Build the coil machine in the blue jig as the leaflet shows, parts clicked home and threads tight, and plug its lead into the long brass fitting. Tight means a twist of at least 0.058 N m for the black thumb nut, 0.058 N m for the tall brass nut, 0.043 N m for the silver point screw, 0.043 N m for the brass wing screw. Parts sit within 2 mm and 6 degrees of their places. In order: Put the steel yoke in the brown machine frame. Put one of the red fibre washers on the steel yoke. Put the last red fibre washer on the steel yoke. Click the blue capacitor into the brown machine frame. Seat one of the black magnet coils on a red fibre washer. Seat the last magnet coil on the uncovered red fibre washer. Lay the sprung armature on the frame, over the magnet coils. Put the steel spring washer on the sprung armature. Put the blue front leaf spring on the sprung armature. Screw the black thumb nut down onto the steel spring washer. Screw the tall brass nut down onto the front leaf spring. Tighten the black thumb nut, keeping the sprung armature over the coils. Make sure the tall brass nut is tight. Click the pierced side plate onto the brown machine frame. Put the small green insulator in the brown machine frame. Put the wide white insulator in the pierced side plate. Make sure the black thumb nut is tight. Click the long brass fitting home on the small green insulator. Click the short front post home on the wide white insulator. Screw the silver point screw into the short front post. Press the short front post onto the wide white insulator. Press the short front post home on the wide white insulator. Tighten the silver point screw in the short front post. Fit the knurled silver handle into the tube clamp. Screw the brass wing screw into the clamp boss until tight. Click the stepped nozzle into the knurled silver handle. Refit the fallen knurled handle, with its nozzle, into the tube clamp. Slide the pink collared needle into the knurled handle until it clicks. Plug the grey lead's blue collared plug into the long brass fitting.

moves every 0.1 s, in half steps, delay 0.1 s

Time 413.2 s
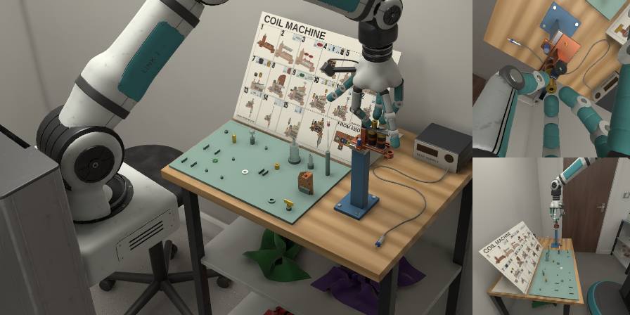C536 R560729588501600500576499565018t500483647i607465634m510514647r490513647l388464629e482621541

R500498498500394500500
R498498498500394500500i504498496
R498498498500394500500
R498498498500394500500i504499496
R500498498500394500500i504499496
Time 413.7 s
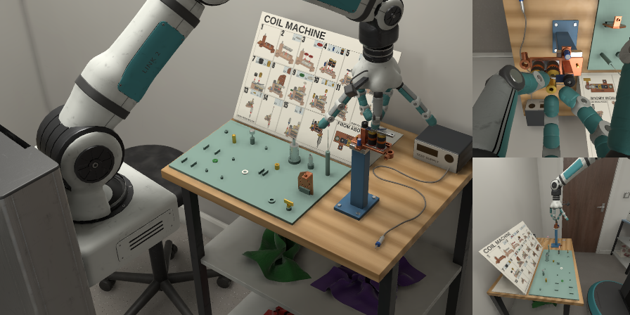C536 R560729588500600501488499599018t500483647i610464632m510514647r490513647l388464629e482621541

R500498498500396500500
R500498498500396500500
R498498498500394500500
R498498498500394500500
R498498498500394500500
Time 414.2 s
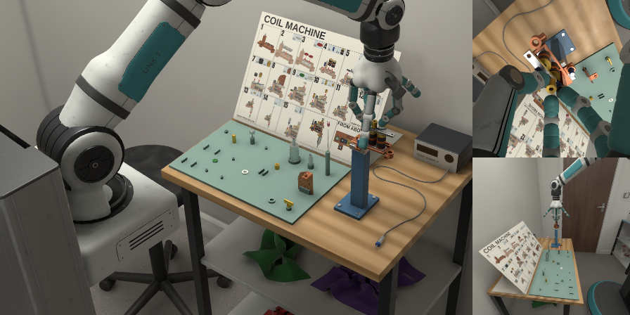C536 R560729588499600500416499554018t500483647i610464632m510514647r490513647l388464629e482621541

R498498498500394500500
R498498498500394500500
R500502498500422500500
R500506498502464500500
hold
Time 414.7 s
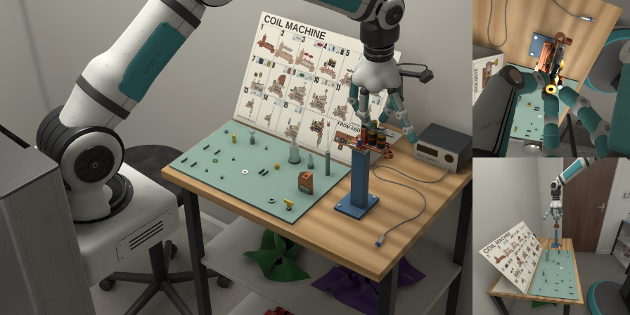C536 R561730589499600500404499473018t500483647i610464632m510514647r490513647l388464629e482622541

R498500496500500500500
hold
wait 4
R498500498
hold
hold
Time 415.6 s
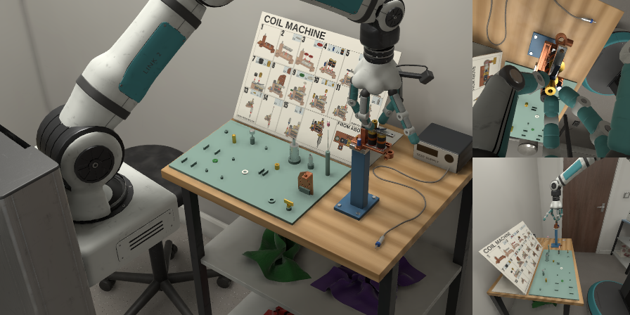C536 R560730588499600500404499473018t500483647i610464632m510514647r490513647l388464629e482622541

Ri503499497m499499500r500499500
Rt500504500m497496500r502496500
Rt500505500m497495500r503496500
Rt500505500m496495500r504496500
Rt500502500m496495500r504495500
Rt500500499r501499499
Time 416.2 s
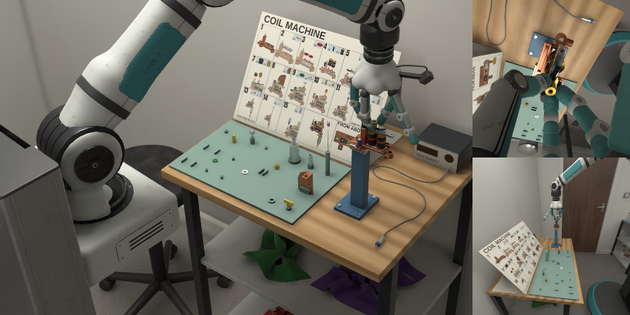C536 R560730588499600500404499473009t500487647i610464632m507510648r493510648l388464629e482622541

Rt500506496i502499498m496495496r504495496l501500501
Rt500512493i499500501m494492493r506492493l504501504
Rt500515492i495501504m493490491r508490492l506502505
R500498498500528500500t500510495i493502506m495494495r506493495l506502505
R498498498500570500500i493502506l506502505
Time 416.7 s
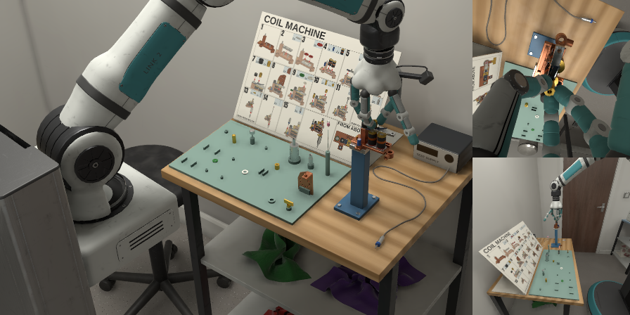C536 R560730588499600500403499475006t500488646i607465634m506508646r494509646l392465633e482622541

R498496498500596500500i494502505r504491495l506502505
R498496498500604500500t500511494m494493495r505490494l506502504
R500498498500606498500t500513493m493491494r506488493l506502504
R500498498500606498500l506502504
R500496498500606500500l507502504
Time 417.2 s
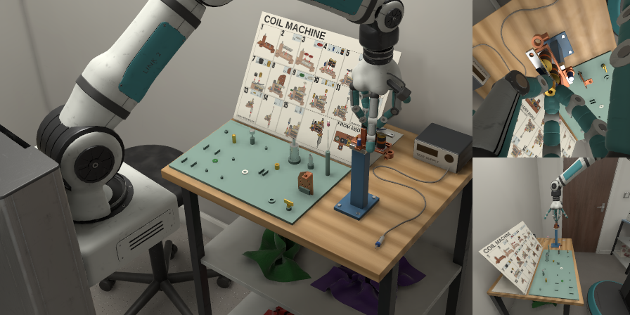C536 R560730588500600500426500568006t500489646i599467640m507508647r494510647l401468640e482621541

R500498496500606500500r506488492l507502504
R498498496500606500500
R498496496500606500500r506487492l504502502
R498498498500606500500
R500498498500606500500t500512492m492492493l503501501
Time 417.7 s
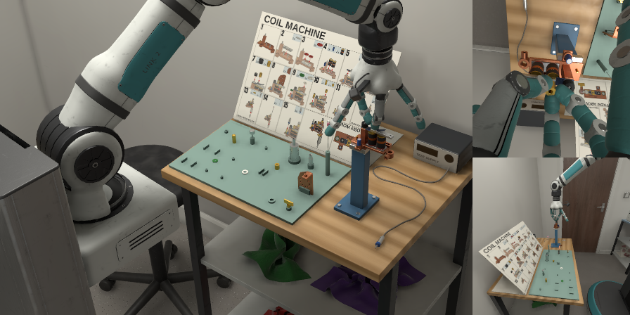C536 R560730588500600500505500600006t500489647i599468641m507508647r494510647l408470644e482621541

R500498498500606500500
R498498498500606500500
R498496498500604500500
R498496498500604500500m493493495r505487492
R498498498500606500500
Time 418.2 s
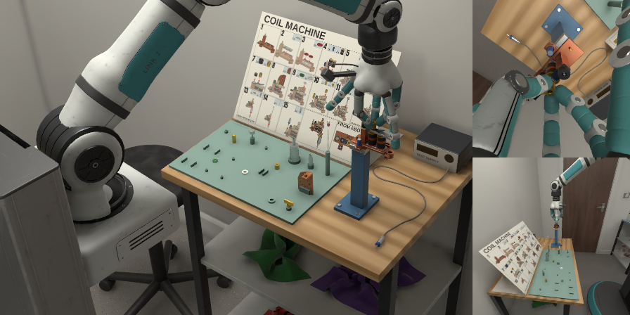C536 R560730588500600500590500543006t500488646i599468641m506508646r494509647l411471645e482621541

R498498498500606498500
R498496500500606498500
R498496500502606500500
R500498500502606500500m495493495r507487491
R498496500500606500500
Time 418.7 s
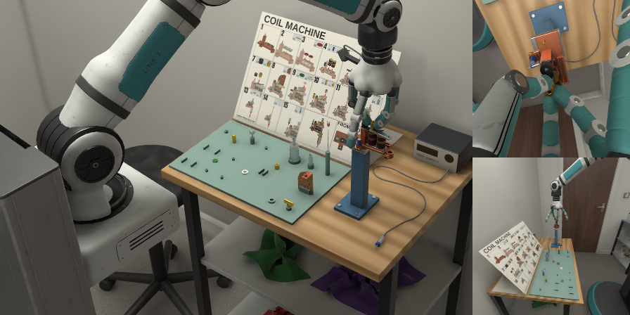C536 R560730588500600500586500449006t500489646i599468641m505508647r493509647l411471645e482621541

R498496502500606500500
R498498502500606500500
R498496502500606500500
R498496502500606498500
R498498502500606498500
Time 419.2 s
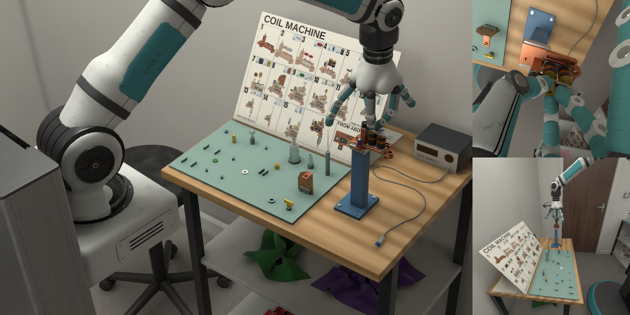C536 R560730588500600499505499400006t500489646i599468641m505509647r493510647l411471645e482622542

R498496502502606500500
R500496500502606500500
R500496500500592500500r507485491
R498496500500554500500
R498496500
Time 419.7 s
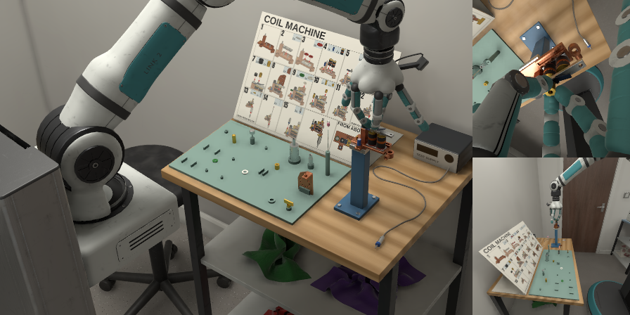C536 R560730588499600499432499426006t500489646i599468641m506509647r493510647l411471645e482622542

hold
hold
Rt500508496i501500500m496495497r504490494
R500494500t500502499m499499499r501498499
R500492500t500499500m500501500r500501500
R500490498500492498500m500501500
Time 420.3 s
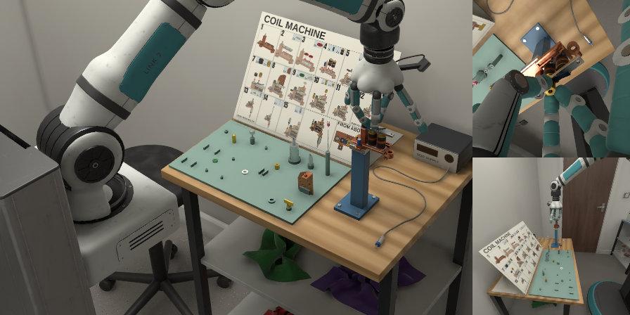C536 R560730589499600500430499428009t500488646i599468640m507510648r493511648l411471645e482622542

R498492498500456498500t500499499i499500501m500500499r499500499
R498496498500418500500i500500501m501501499
R498500498500398502500t500496500m502503500r498503500
R500500498500394500500m502503500r498503500
R498500498500394500500i506498495m502503500l489497494
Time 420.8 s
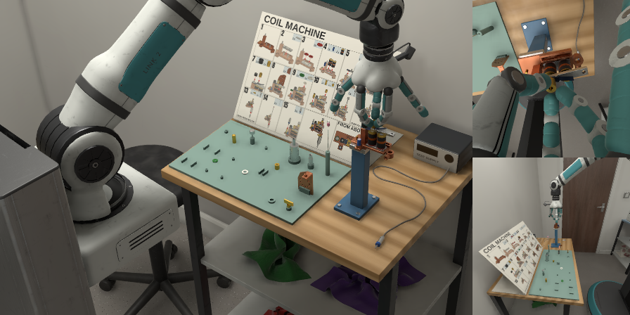C536 R561729589500600499493499400015t500484646i599468641m509512647r491513647l411471645e482621542

R498498498500394500500i505498496l484495491
R498498496500394500500i510497492
R500498496500394500500l488496491
R500498498500394500500l491497492
R500498498500394500500
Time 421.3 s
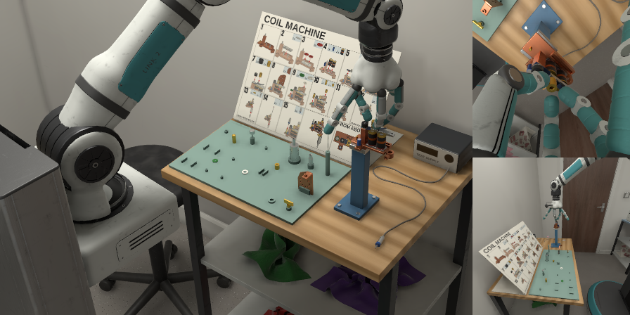C536 R560729589501600499573499431018t500483646i605466637m510513647r490514647l394466635e482621542

R498498498500396502500l495498496
R498498498500396502500
R500498498500394500500i504499497
R500498498500394500500
R498498498500394500500i504499497
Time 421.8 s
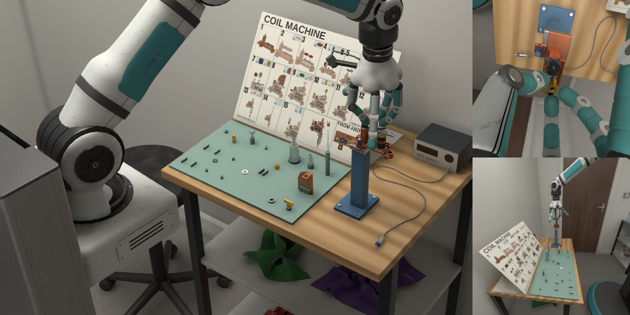C536 R560729589501600500595500531018t500483646i608465634m510513647r490514647l387463629e482621541

R498498498500394500500i504498496
R500498498500394500500i504498496
R500498498500394500500
R498498498500394500500
R498498498500396500500
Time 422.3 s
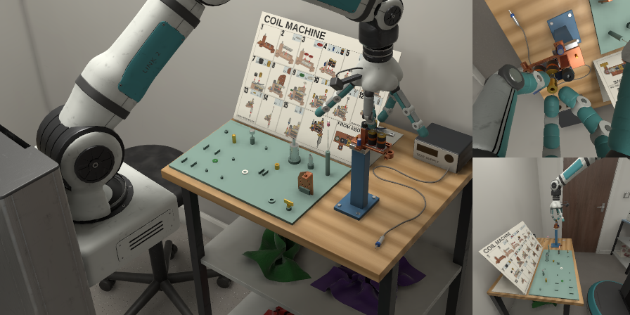C536 R560729589501600500536500593018t500483646i611464631m510513647r490514647l387463629e482621541

R500496498500396500500
R500498498500394500500
R498498498500394500500
R498498498500394500500
R498498498500394500500
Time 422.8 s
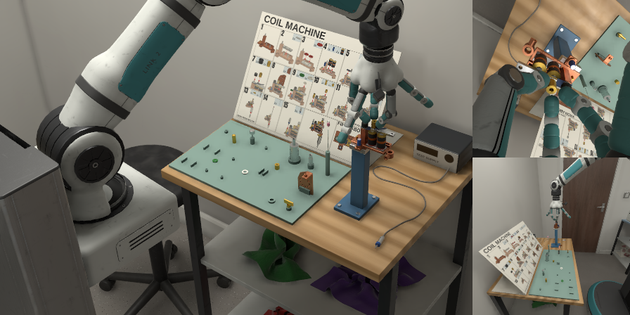C536 R560729589500600500435500576018t500483646i612463630m510513647r490514647l387463629e482621541

R500498498500394500500
R500498498500394500500
R498498498500394500500
R498500498500396500500
R498502498500422500500
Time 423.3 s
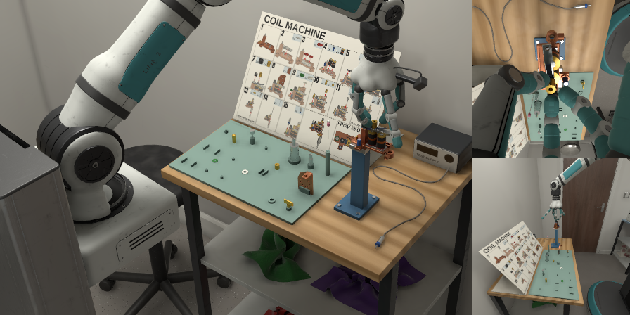C536 R560729589500600500401500489018t500483646i612463630m510513647r490514647l387463629e482621541

R500504498500464500500
R498504498
hold
hold
R500498498t500499501i501500499r500499500
Rt500503501m498497500r502496500
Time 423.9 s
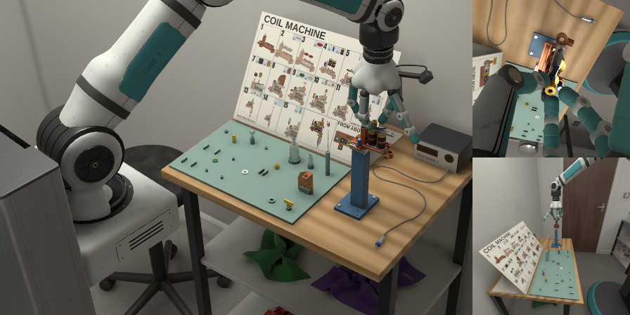C536 R560730589500600500404499473017t500483646i612463630m510513647r490514647l387463629e482622542

Rt500504500m497496500r503495500
Rt500506500m497496500
Rt500506500m497496500r504495500
Rt500502500m497495500r501499499
Rt500502499m499498499r502498499
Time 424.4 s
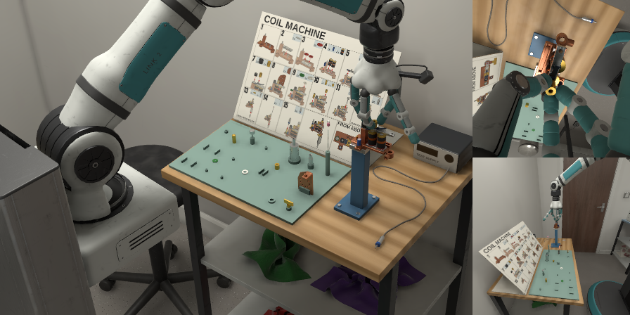C536 R560730589500600500404500473009t500488648i611464631m507510648r493510648l387463629e482622542

Rt500507495i501500499m496495495r505494495l501501501
Rt500512492i497501502m494492493r507490493l505502504
R498498498500526500500t500511494i494502505m494493495r506491494l507502506
R498498496500568500500t500510495i493502505m495494496l506502505
R498498496500596500500t500510495i496501503m495494496l506502505
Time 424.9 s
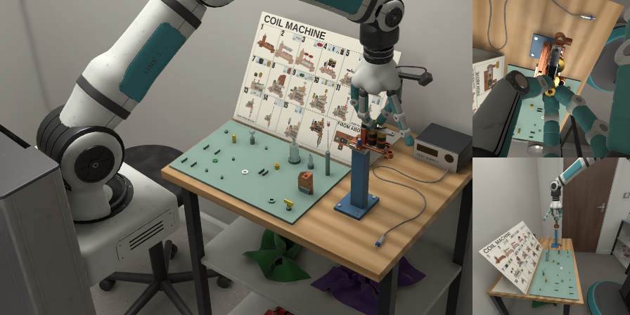C536 R560730589499600500401499487007t500489647i604466637m507509646r494510647l392465634e482622542

R498498496502604500500t500511494i498501501m494493495r505489494l506502505
R498498498500606500500t500513492m493491493r506488492l506502504
R500498498500606500500i501500499l506502504
R500498498500606500500
R500496498500606500500m493492494l506502503
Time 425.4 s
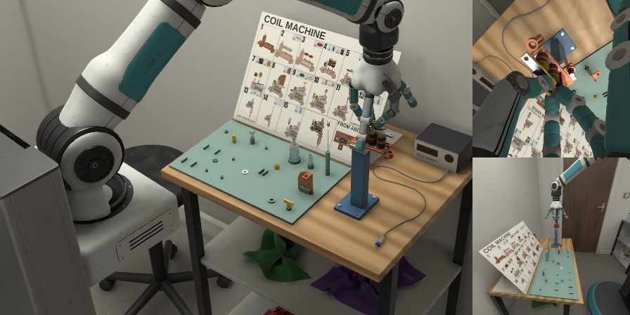C536 R560730588500600501441499580006t500489646i596469643m507508646r494510647l401468640e482621541

R500496498500606500500
R498498498500606500500r505487493l505502503
R498496496500606500500l505502503
R498496496500606500500
R500498498500606500500
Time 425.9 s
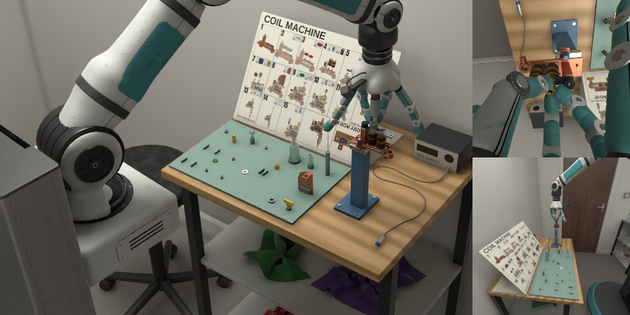C536 R560730588500600500534500594006t500489647i595469643m506508646r494510647l409471645e482621541

R500498498500606500500
R500498498500606500500
R500496498500606500500
R498496498500606500500
R498498498500606500500
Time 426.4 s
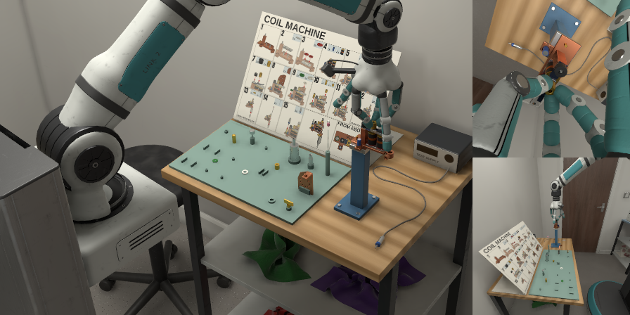C536 R560730588500600500597500524006t500489647i595469643m506508646r494510647l410471645e482621541

R500498498500606500500
R500498498500606500500
R498498500500606500500
R498496500500604498500
R498498500500604498500i504498497r505486491
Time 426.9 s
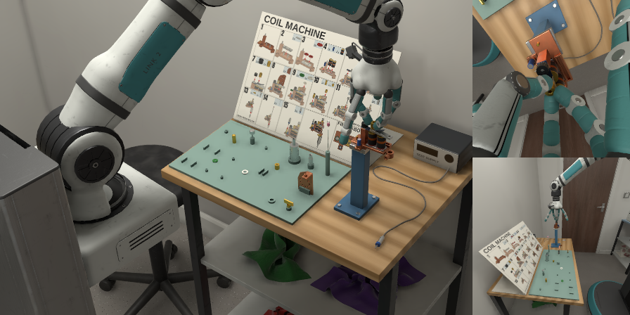C536 R560730588500600499580500440006t500489646i595469643m506509646r493510647l410471645e482621542

R498498500502606500500
R498498500502606500500
R498496500500606500500
R498496500500606500500
R498498500500606500500
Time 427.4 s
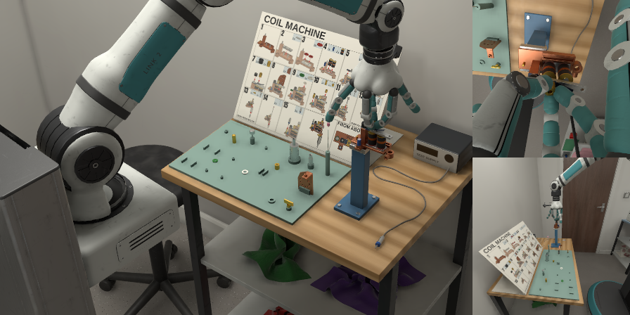C536 R560730588499600499496499400006t500489646i595469643m506509646r493510647l410471645e482622542

R498496502500606500500
R498496502500594500500
R498498502500554498500
hold
R498496500
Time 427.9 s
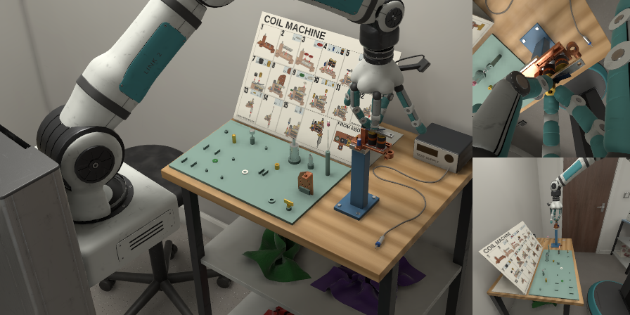C536 R560730588500600499430499429006t500489646i595469643m506509646r493510647l410471645e482622542

hold
Rt500508495i503499498m496495496r503491495
R498496500502500500500t500502499i501500500m499499499r501498499
Rt500499500m500501500r500501500
Rr499500500
Rt500499500m500500499r499500500
R498498498i499500501m500500499r499500499
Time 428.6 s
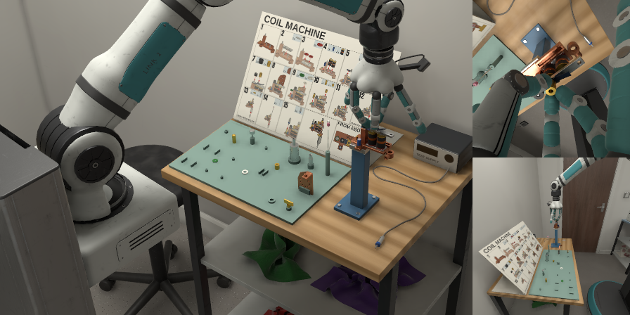C536 R560730589500600500430500429010t500487647i596469643m508510647r492511648l410471645e482622542

Rt500496499i503499498m502503499r498503499l496499498
Rt500494499i508497494m504506500r497504499l488496493
Ri510497493m503505501l484494490
Rt500498500i514496489m502503501l484494489
hold
